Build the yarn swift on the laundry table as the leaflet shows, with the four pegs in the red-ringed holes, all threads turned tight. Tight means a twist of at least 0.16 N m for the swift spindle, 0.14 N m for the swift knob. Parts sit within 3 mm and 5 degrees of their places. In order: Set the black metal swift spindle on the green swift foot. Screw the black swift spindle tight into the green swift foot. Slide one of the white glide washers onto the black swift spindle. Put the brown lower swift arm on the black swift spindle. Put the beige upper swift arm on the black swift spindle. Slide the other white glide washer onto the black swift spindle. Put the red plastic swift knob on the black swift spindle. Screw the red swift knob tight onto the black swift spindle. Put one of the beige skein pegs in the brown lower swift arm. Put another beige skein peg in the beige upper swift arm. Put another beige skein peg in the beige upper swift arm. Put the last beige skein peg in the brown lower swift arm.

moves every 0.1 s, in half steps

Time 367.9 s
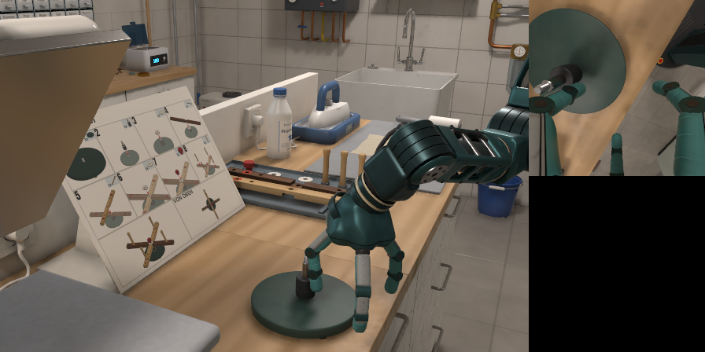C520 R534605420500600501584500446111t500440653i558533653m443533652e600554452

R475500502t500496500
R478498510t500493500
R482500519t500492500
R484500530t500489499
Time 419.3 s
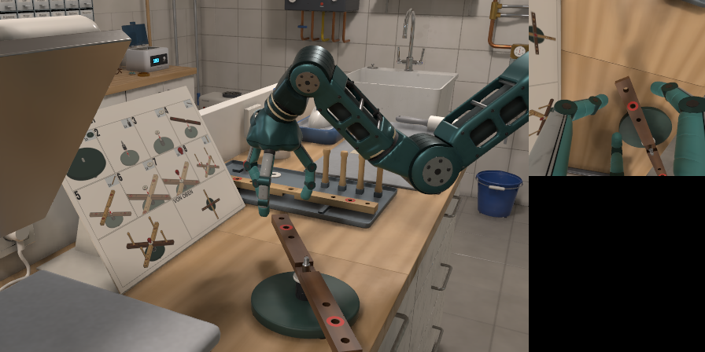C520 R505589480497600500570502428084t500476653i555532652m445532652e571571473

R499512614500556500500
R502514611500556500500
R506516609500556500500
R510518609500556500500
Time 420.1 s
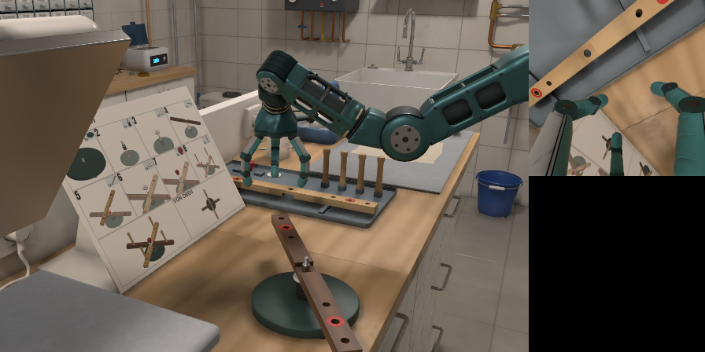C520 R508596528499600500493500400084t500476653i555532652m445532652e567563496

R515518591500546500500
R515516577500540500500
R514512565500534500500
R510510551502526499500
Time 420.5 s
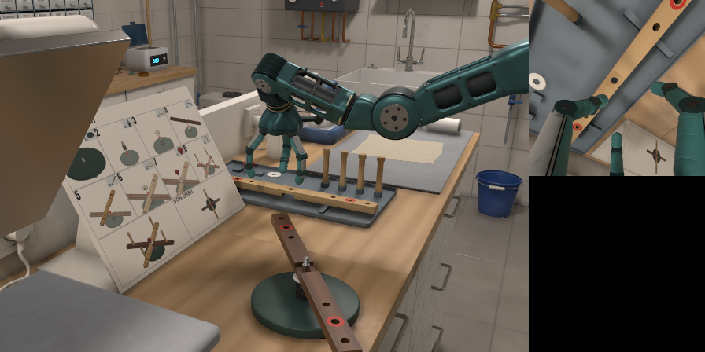C520 R511600545500600500463500407084t500476653i555532652m445532652e565556507

R507508539502520499500
R504504521
hold
R500500500500500500500
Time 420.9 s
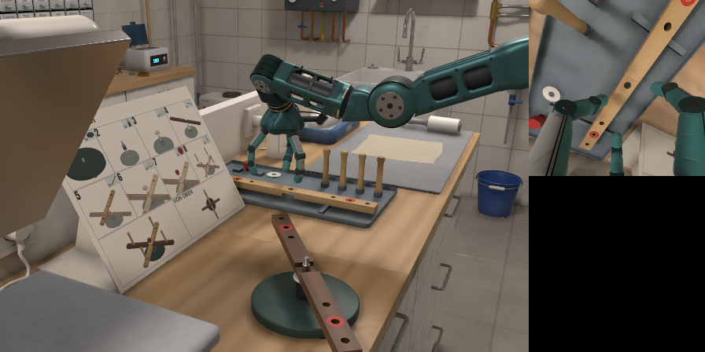C520 R512601550500600500455500411084t500476653i555532652m445532652e565552510

hold
hold
hold
R502518499
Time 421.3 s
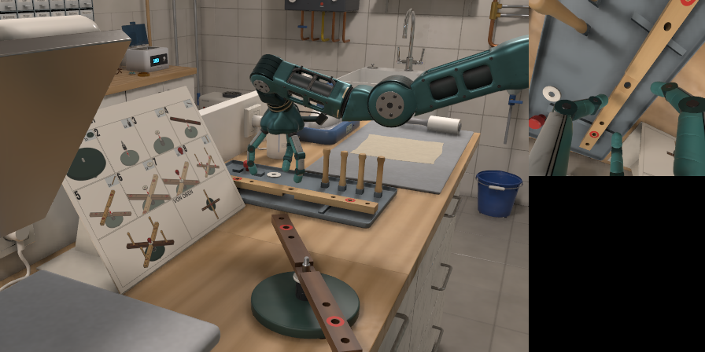C520 R512601550500600500454500411084t500476653i555532652m445532652e564552510

R501534497500502500500
R501542497
R500538500
R500534500
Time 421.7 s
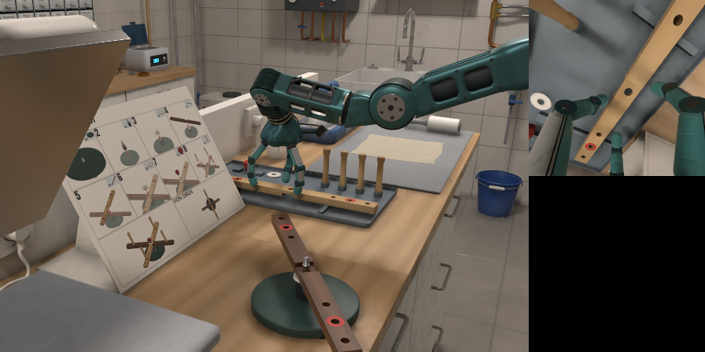C520 R512609550500600500454500411084t500476653i555532652m445532652e565553510

R500524500
R500512500
hold
R500500500
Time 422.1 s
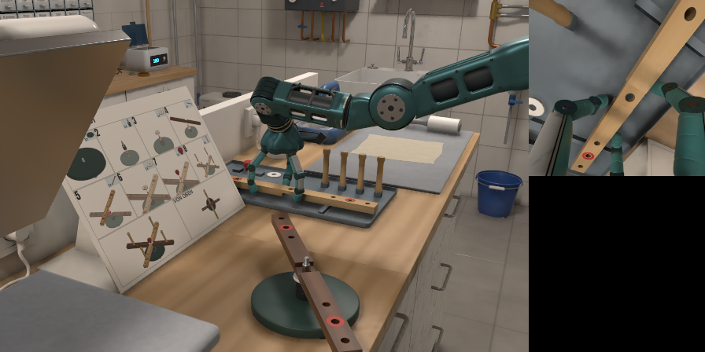C520 R512612550500600500454500411084t500476653i555532652m445532652e565553510

hold
Rt500508501
Rt500514496
Rt500515495
Rt500517493
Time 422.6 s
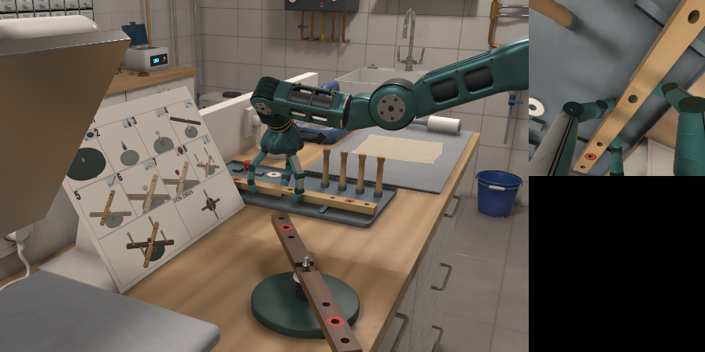C520 R512612550500600500454500411076t500488650i555532652m445532652e565553510

Rt500514494
Rt500512495m501499500
Ri498499501m503498501
Ri497498501m504498501
Ri496498501m505497501
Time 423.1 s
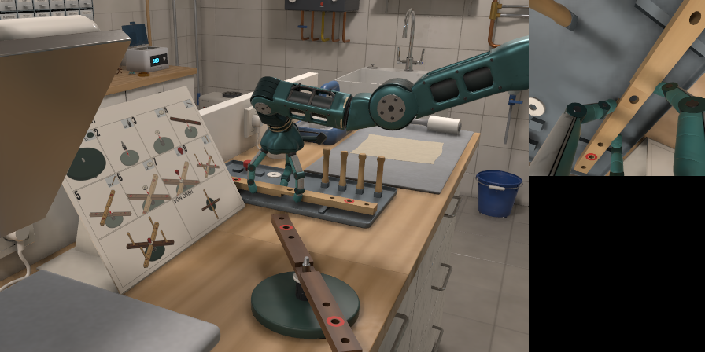C520 R512612550500600500454500411075t500491650i556532653m444532653e565553510

Ri495497501m506497501
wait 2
R500496500
R500484500e503490501
R500468500e503474501
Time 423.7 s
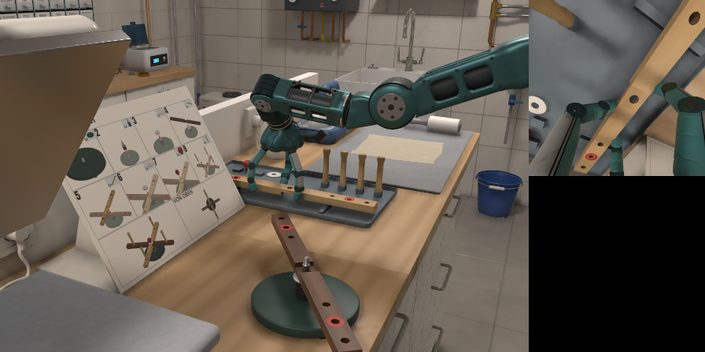C520 R512610550500600500454500411075t500490650i556532653m444532653e565552510

R500454500e503464501
R502452499e501464502
R500458500e501464502
R500466500e501466502
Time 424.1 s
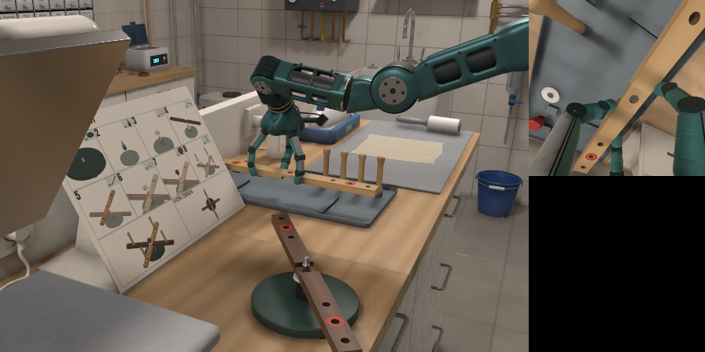C520 R512600550500600500454500411075t500490650i556532653m444532653e565545509

R500470500e501466502
R500468500e503466501
R502466499e503466501
R502462499e503464501
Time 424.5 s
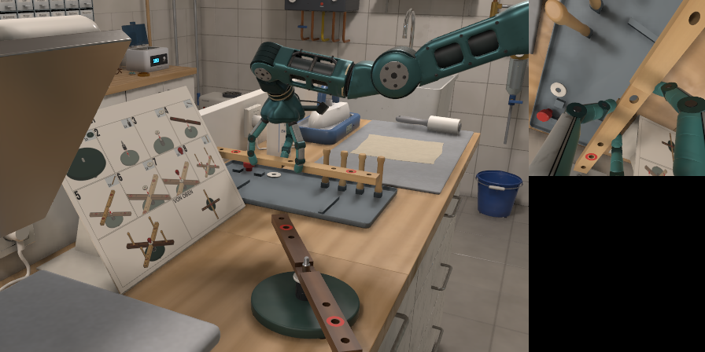C520 R512593550500600500454500411075t500490650i556532653m444532653e565538509

R501466502e501462502
R501480502e501466502
Re501480502
hold
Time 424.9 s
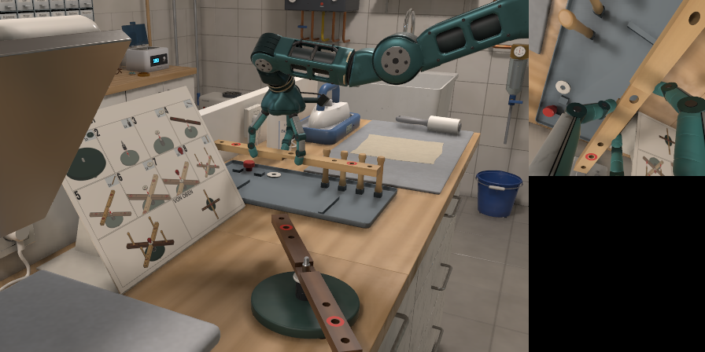C520 R512590550500600500454500411075t500490650i556532653m444532653e565531510

hold
hold
hold
R512490489502494503500
R524484479504490507500
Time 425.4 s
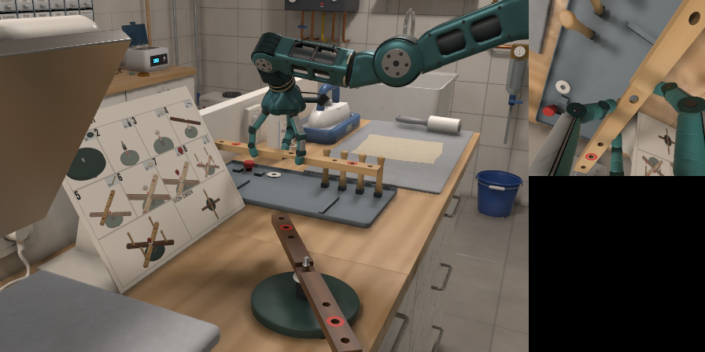C520 R513589550499600501455500411075t500490650i556532653m444532653e567535509

R534484472506490508500
R535480462507488510500
R535476441509482513500
R533470423510478515500
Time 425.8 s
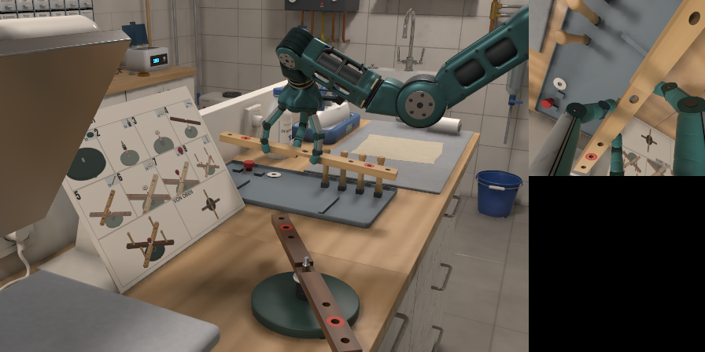C520 R520585541490599506465502407075t500490650i556532653m444532653e577552501

R516468405507472510500
R496468392502466499500
R472472386499464491500
R458474386497466488500
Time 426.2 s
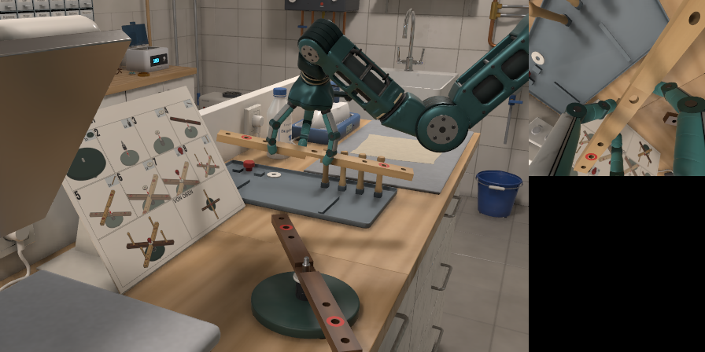C520 R520579519487599506487504401075t500491650i556532653m444532653e580558489

R451480386497468488500
R451486384497470488500
R457492382495470489500
R466498381495470489500
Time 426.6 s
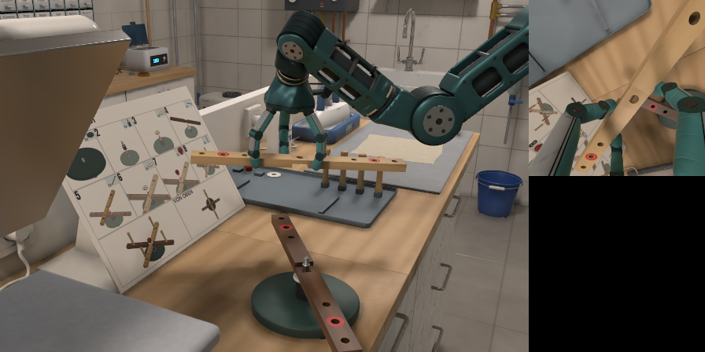C520 R510576493495600502511502401075t500491650i556532653m444532653e573551478

R477508379496478491500
R483514377
R493522377
R499526380
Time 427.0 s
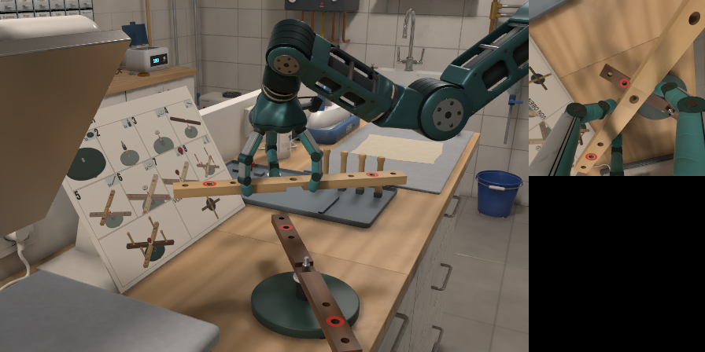C520 R507579467500600500521501402075t500491650i556532653m444532653e570545464

R507530387498502501500
R512530398
R513528415498502501500
R512526427
